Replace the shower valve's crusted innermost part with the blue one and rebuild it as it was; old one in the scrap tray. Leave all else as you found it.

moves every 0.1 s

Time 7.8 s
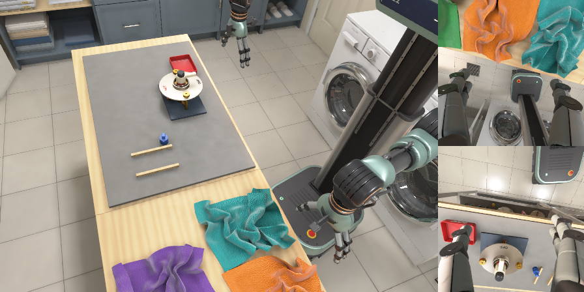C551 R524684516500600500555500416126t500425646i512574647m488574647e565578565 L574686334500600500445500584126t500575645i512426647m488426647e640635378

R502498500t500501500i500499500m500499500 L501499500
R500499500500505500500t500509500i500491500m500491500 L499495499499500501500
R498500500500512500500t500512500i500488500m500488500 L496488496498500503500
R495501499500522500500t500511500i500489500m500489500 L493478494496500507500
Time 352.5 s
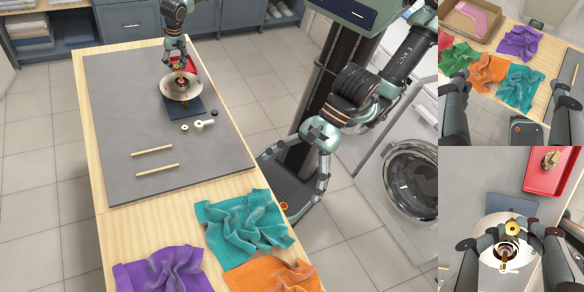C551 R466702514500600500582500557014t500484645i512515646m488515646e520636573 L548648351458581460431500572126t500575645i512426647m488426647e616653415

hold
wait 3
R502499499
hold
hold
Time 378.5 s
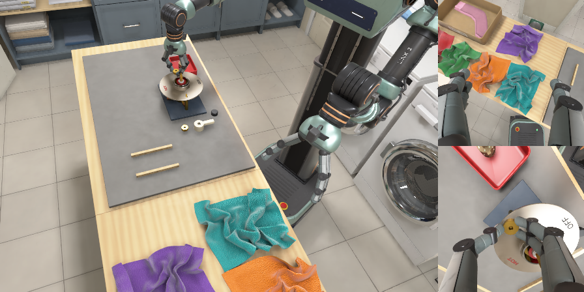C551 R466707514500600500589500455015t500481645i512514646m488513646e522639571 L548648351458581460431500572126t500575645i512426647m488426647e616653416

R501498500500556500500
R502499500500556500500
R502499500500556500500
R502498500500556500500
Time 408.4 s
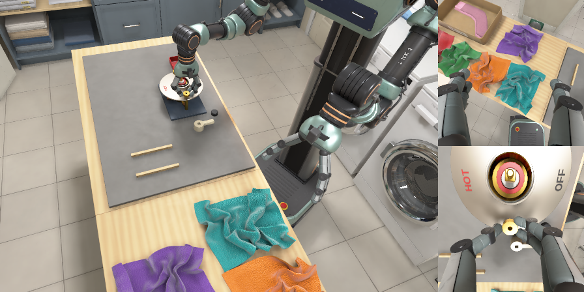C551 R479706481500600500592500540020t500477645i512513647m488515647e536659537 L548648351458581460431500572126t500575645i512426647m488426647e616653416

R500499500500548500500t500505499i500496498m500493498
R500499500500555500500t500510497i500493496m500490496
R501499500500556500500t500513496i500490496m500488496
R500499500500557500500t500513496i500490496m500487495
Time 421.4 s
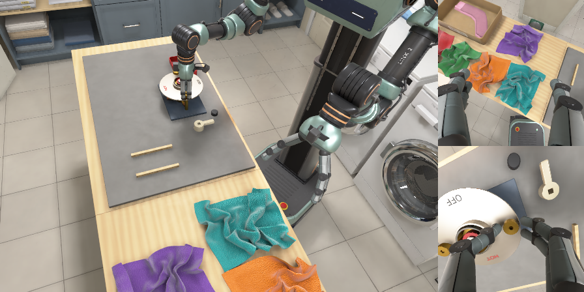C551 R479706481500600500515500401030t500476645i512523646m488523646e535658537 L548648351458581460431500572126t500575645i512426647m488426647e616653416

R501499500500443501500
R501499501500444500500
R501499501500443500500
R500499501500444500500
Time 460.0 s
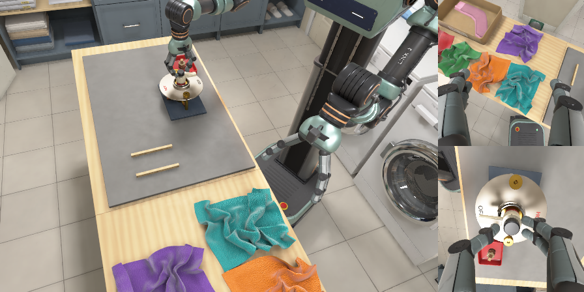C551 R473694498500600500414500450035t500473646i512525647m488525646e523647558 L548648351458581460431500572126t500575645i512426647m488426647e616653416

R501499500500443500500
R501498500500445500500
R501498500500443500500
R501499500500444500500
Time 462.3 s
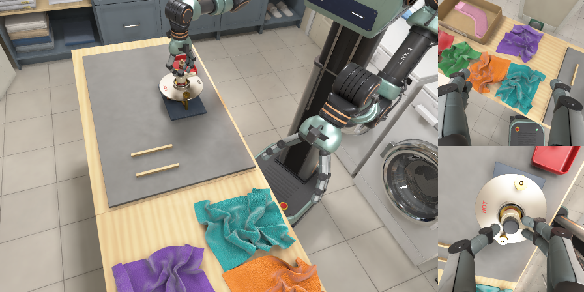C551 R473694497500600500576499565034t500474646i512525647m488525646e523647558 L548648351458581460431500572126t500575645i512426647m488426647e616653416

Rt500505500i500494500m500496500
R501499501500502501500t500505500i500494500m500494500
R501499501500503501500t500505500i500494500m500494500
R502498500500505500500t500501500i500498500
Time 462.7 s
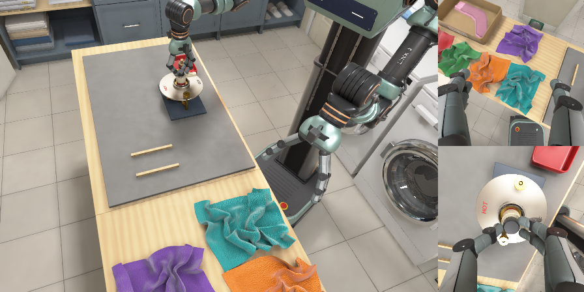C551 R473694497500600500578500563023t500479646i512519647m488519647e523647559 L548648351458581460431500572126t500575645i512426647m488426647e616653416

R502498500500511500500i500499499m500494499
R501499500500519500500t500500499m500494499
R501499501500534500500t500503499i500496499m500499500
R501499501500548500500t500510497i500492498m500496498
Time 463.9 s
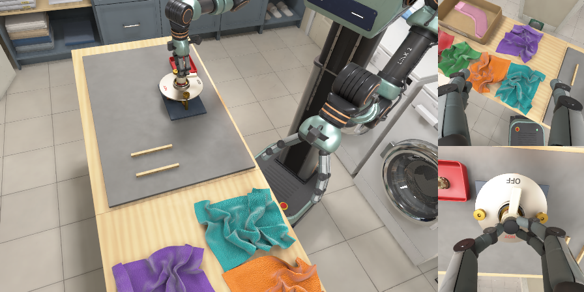C551 R473694498500600500537500407018t500480646i512517647m488515646e523647558 L548648351458582460431500572126t500575645i512426647m488426647e616653416

R502499500500557500500
R502499500500556500500i500486495
R502499500500557500500
R502499500500557500500
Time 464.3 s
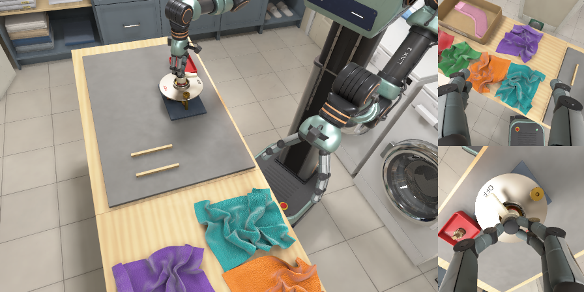C551 R473694498500600500457500410018t500481645i512517647m488515646e523647558 L548648351458581460431500572126t500575645i512426647m488426647e616653416

R502499500500556500500
R502499500500557500500
R502499500500556500500
R502499500500557500500
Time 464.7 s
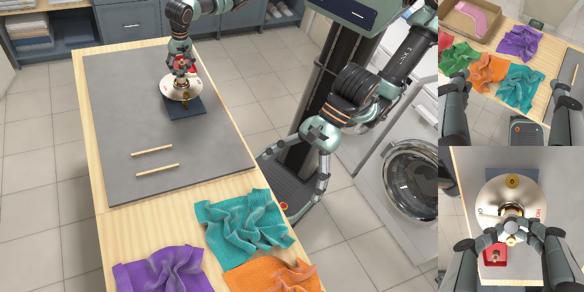C551 R473694498500600500409500458018t500481645i512517647m488515646e523647558 L548648351458581460431500572126t500575645i512426647m488426647e616653416

R501499500500556500500
R501499500500557500500
R501499500500557501500
R501499500500556501500
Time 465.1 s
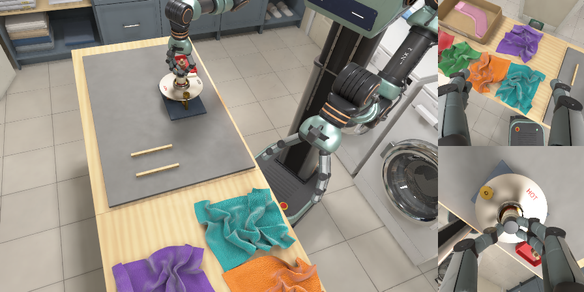C551 R473694498500600500411500546018t500481645i512517647m488515646e523647559 L548648351458581460431500572126t500575645i512426647m488426647e616653416

R501499500500557500500
R501499500500557500500
R501499500500557500500
R501499500500557500500
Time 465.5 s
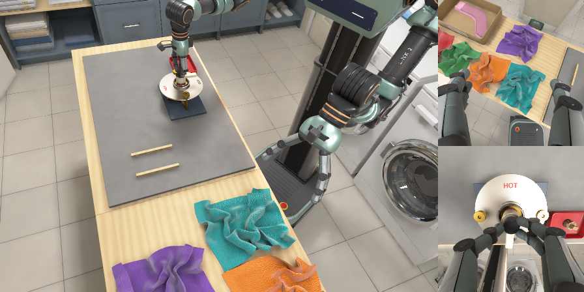C551 R473694498500600500471500596018t500481645i512517647m488515646e524647558 L548648351458581460431500572126t500575645i512426647m488426647e616653416

R501499500500557500500
R501499500500552500500
R501499501500535500500
hold
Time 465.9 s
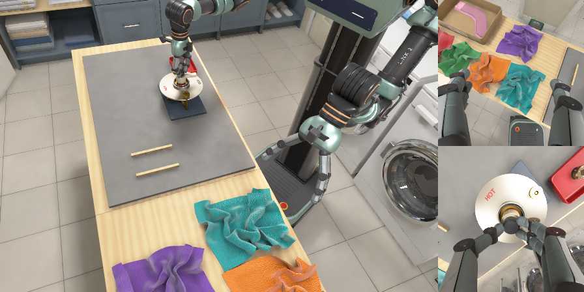C551 R473694497500600500539500592018t500481645i512517647m488515646e523647558 L548648351458581460431500572126t500575645i512426647m488426647e616653416

hold
hold
R501499500500499500500t500509497i500493498m500494498
R501499500500496500500t500501500i500499500m500499500
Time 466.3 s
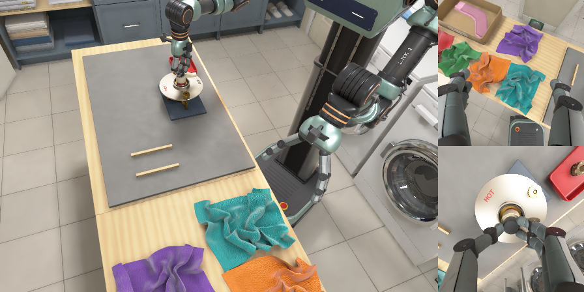C551 R473694497500600500540500592019t500480645i512517647m488515646e523647558 L548648351458581460431500572126t500575645i512426647m488426647e616653416

R501499500500487500500t500498500i500501500m500502500
R501499501500476500500t500497500i500503500m500503500
R501499501500463500500t500497500i500504500m500504500
R501499500500452500500t500494500i500507500m500508500
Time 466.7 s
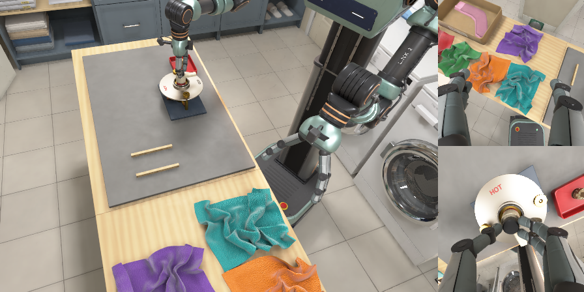C551 R473694498500600500500500600026t500477646i512520647m488518646e523647558 L548648351458582460431500572126t500575645i512426647m488426647e616653416

R501499500499445500500
R502499500499443500500t500498499
R502499501500444500500i500501499
R501498500500443501500t500501500
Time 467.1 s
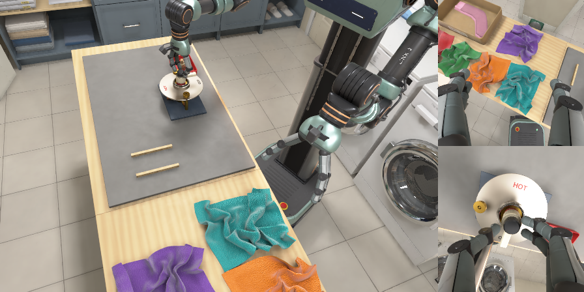C551 R473694498500600500428500570034t500474645i512525647m488524646e523647558 L548648351458581460431500572126t500575645i512426647m488426647e616653416

R501498500500445500500m500501500
R501499500500443500500
R501499500500443500500
R501499501500443500500
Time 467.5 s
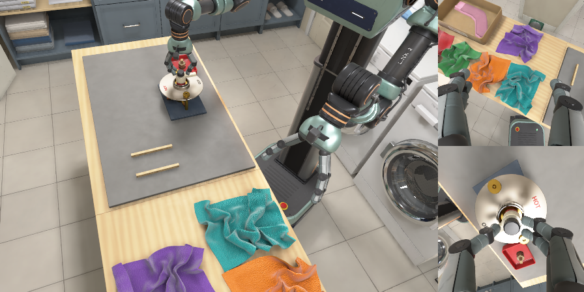C551 R473694497500600500400500496034t500474646i512525646m488525647e523647558 L548648351458582460431500572126t500575645i512426647m488426647e616653416

R501499501500443500500
R501499501500445500500
R501499500500444500500
R502499500500444500500
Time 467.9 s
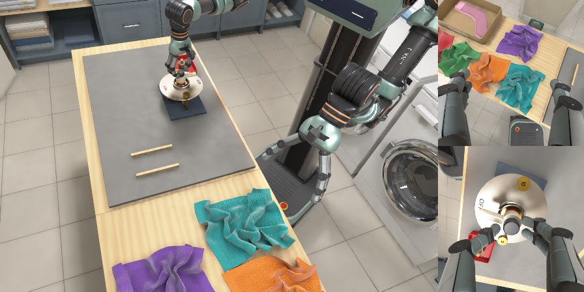C551 R473694498500600500433500426034t500474646i512525646m488525647e523647558 L548648351458581460431500572126t500575645i512426647m488426647e616653416

R502499500500444500500
R501499500500444500500
R501499500500444500500
R501499500500443500500
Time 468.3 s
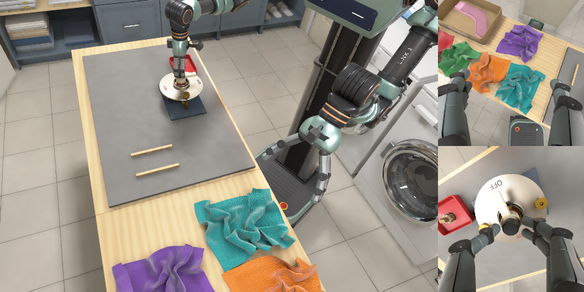C551 R473694497500600500508500400034t500474646i512525646m488525647e523648558 L548648351458581460431500572126t500575645i512426647m488426647e616653416

R501499501500443500500
R501498501500445500500
R501498501500445500500
R501499500500444500500
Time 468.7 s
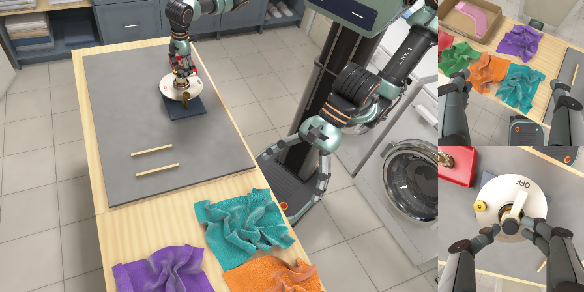C551 R473694498500600500569500428034t500474646i512525646m488525647e523647558 L548648351458581460431500572126t500575645i512426647m488426647e616653416

R501499500500443500500
R502499500500445500500
R502499500500443500500
R501499500500444500500
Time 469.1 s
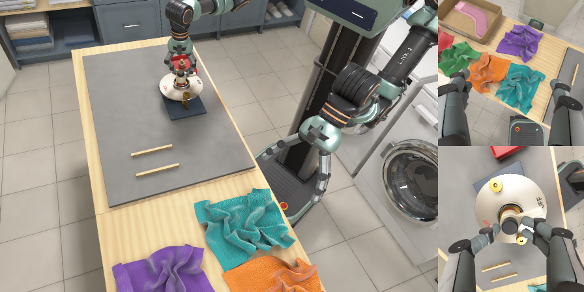C551 R473694497500600500600500501034t500474646i512525646m488525647e523648558 L548648351458581460431500572126t500575645i512426647m488426647e616653416

R501499501500444500500
R501499501500448500500
R501499500499466500500
R501498500499487500500
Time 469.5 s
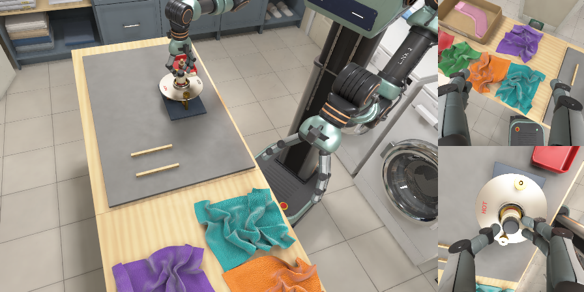C551 R473694497500600500576500565034t500474646i512525646m488525647e523647558 L548648351458581460431500572126t500575645i512426647m488426647e616653416

R502499501500498500500
hold
R501499500
Rt500505500i500497500m500496500
Ri500496500m500495500
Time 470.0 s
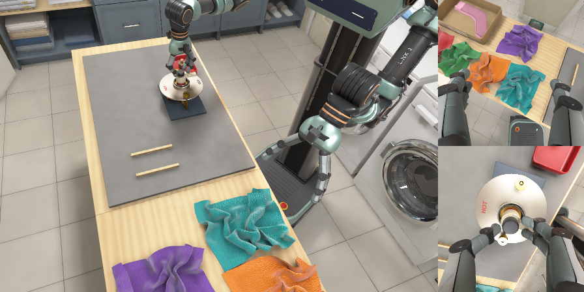C551 R473694498500600500576500565031t500476646i512524646m488524647e523647558 L548648351458581460431500572126t500575645i512426647m488426647e616653416

R501499500500501500500t500505500i500496500
Rt500505500i500496500m500495500
R501499500500502501500t500505500i500496500m500495500
R501499501500503501500t500501500i500496500m500495500
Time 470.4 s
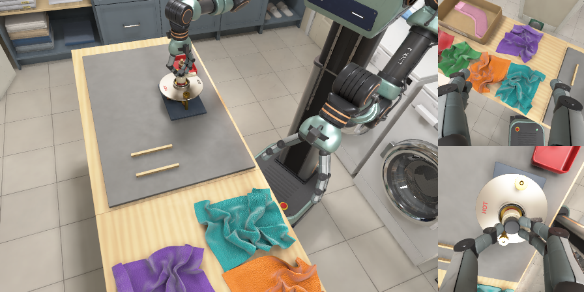C551 R473694497500600500577500564023t500480646i512520646m488519647e523647558 L548648351458582460431500572126t500575645i512426647m488426647e616653416

R502499501500505500500t500499499i500501500m500495500
R501499501500511500500t500507498i500497499m500496499
R501499500500519500500t500515495i500493498m500493497
R501499500500534500500t500515495i500492497
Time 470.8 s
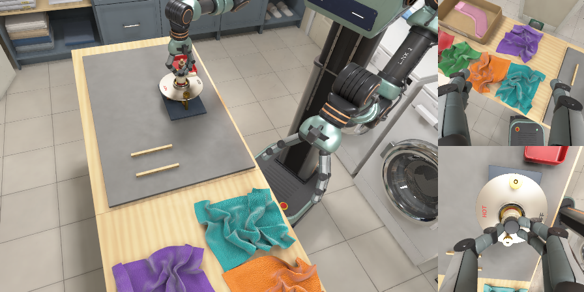C551 R473694497500600500589500546019t500481645i512519646m488516646e523647558 L548648351458582460431500572126t500575645i512426647m488426647e616653416

R501499501500548500500
R502498501500555500500t500514495i500490497m500492497
R502498501500556500500t500512496i500491498m500493498
R502498501500557500500t500513495i500491497m500492497
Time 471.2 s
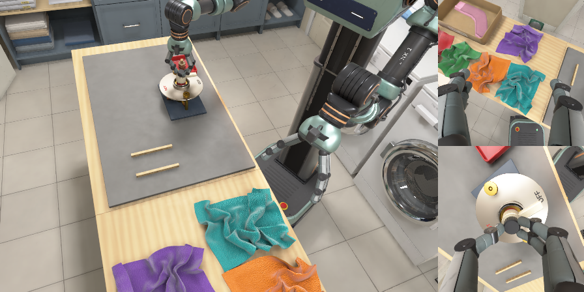C551 R473695497500600500598500481019t500482645i512519646m488516646e523647558 L548648351458582460431500572126t500575645i512426647m488426647e616653416

R502498500500557500500t500514495i500490497m500491497
R503499500500556500500t500516493i500488496m500490496
R503499500500556500500t500517493
R503498500500557500500m500490496
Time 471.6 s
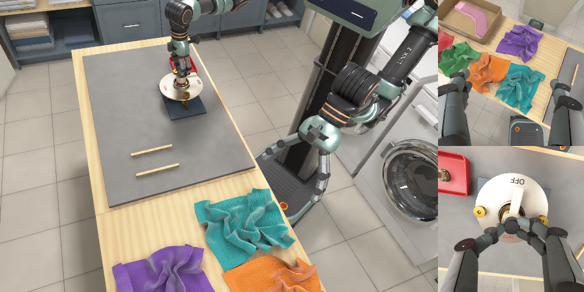C551 R473695498500600500554500416018t500482645i512518646m488516646e523647558 L548648351458582460431500572126t500575645i512426647m488426647e616653416

R503498500500557500500
R502498499499557500500
R502498499499556500500
R502498499500557500500
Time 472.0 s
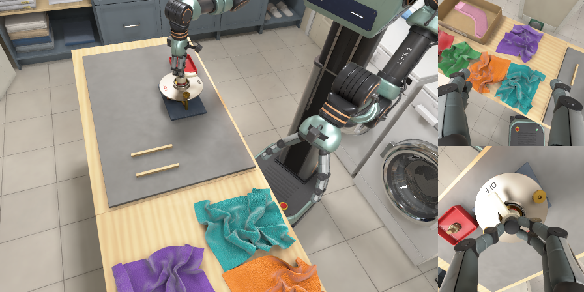C551 R473695498500600500467500405018t500482645i512518646m488516646e523647559 L548648351458581460431500572126t500575645i512426647m488426647e616653416

R502498499500557500500
R502498499500557501500
R502498499500556501500
R501498499500556500500
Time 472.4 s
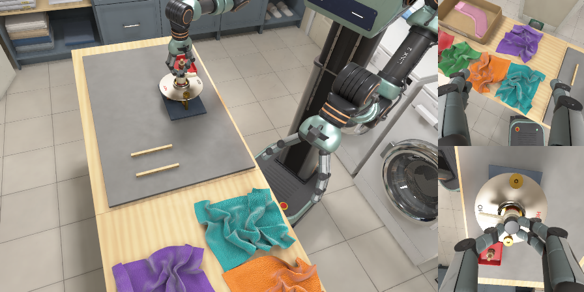C551 R473695498500600500409500458018t500482645i512518646m488516646e524647558 L548648351458581460431500572126t500575645i512426647m488426647e616653416

R501498499499557500500
R501498499500557500500
R501498499500557500500
R501498499500557500500
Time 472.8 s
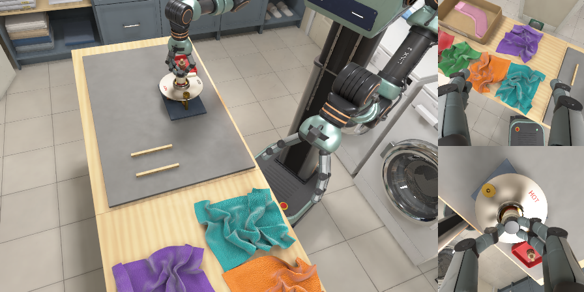C551 R473695498501600500407501536018t500482645i512518646m488516646e523647558 L548648351458581460431500572126t500575645i512426647m488426647e616653416

R501498500500556501500
R500498500500557501500
R500498500500557500500
R500498500500557500500t500515494i500489496m500492497
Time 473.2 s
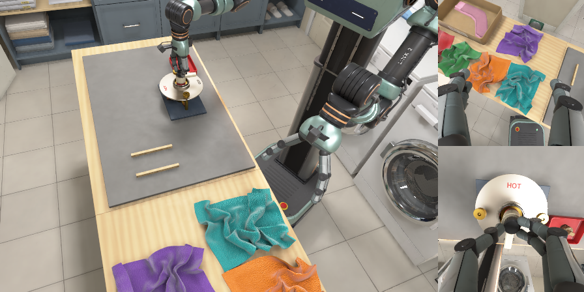C551 R473695497500600500461500592018t500482645i512518646m488516646e523647558 L548648351458581460431500572126t500575645i512426647m488426647e616653416

R501498501500557500500t500517494i500488496m500490497
R501498501500557500500
R501499501500553500500t500514494i500490496m500492497
R501499501500535500500t500512495i500491497m500493498
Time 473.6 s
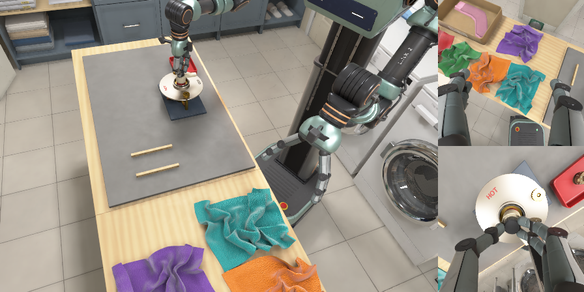C551 R473695497500600500536500593018t500482646i512519646m488516646e523647558 L548648351458582460431500572126t500575645i512426647m488426647e616653416

R501498501500514500500t500513494i500490496m500492497
Rt500511496i500491497m500493498
hold
Rt500509497i500493498m500495498
R501499501500499501500t500503499i500498499m500498499
R501499501500496501500t500499500i500501500m500501500
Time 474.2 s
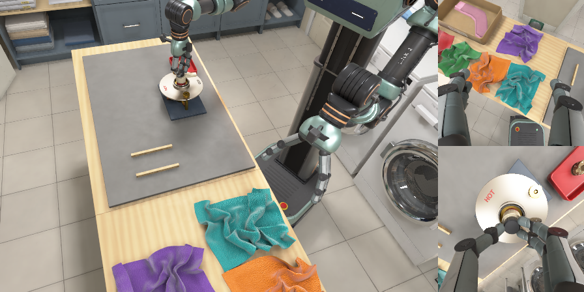C551 R473695497500600500541500591019t500482646i512519646m488517646e523647558 L548648351458582460431500572126t500575645i512426647m488426647e616653416

R501498501500487500500t500498500i500502500m500502500
R501498501500476500500t500497500i500503500m500503500
R501499501500462500500t500496500i500504500m500505500
R501499500500451500500t500494499i500504500m500507500
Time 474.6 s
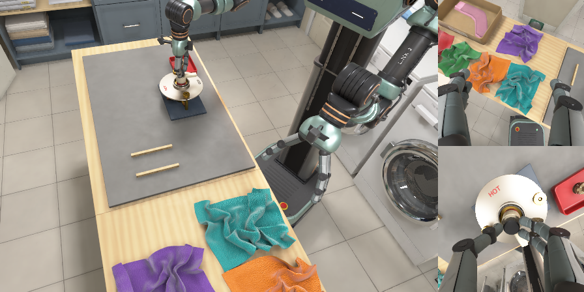C551 R473694498500600500508500600026t500478646i512522646m488520647e523647559 L548648351458582460431500572126t500575645i512426647m488426647e616653416

R501499500500445500500t500496499
R502499500500444500500m500503500
R502499500500444500500m500501500
R502499500500444500500
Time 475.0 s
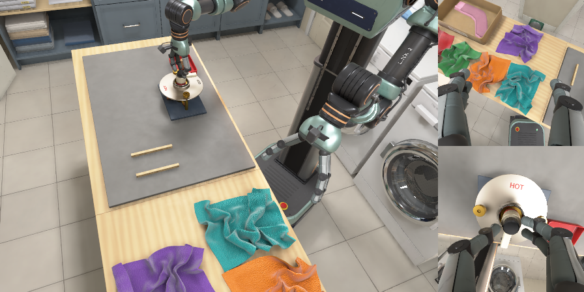C551 R473695497500600500435500576034t500474645i512525646m488525647e523647558 L548648351458581460431500572126t500575645i512426647m488426647e616653416

R501499500500444501500
R501499501500443501500
R501499501500443500500
R501499500500443500500
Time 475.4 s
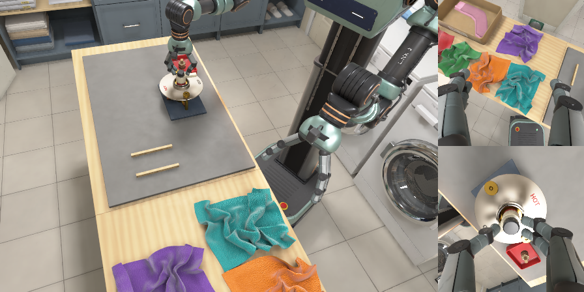C551 R473695498500600500400500506034t500474645i512525646m488525647e524647558 L548648351458581460431500572126t500575645i512426647m488426647e616653416

R501499500500444500500
R501499500500443500500
R501498501500444500500
R501498500500444500500
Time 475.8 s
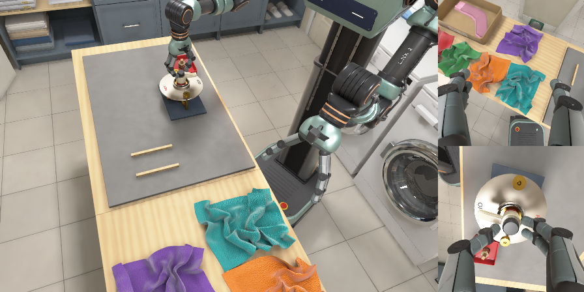C551 R473695497500600500426500433034t500474645i512525646m488525647e523647558 L548648351458581460431500572126t500575645i512426647m488426647e616653416

R501499500500443500500
R501499500500444500500
R502499501500443500500
R502499501500443500500
